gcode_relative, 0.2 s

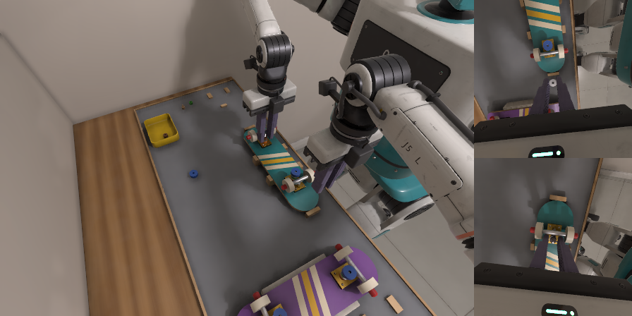R 332 -131 74, 0 0 -100, -99 -11 0, 21. L 306 105 143, 0 0 -100, -99 -10 0, 17. Base. Camera 564 297 588, -19 -58 -79, -94 34 -2

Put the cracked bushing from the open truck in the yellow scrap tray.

T1 G91 G1 X-0.2 Y0.0 Z-0.4 A0.0 B0.0 C0.0 S0.0
T2 G91 G1 X0.0 Y0.0 Z0.0 A0.0 B0.0 C0.0 S0.3
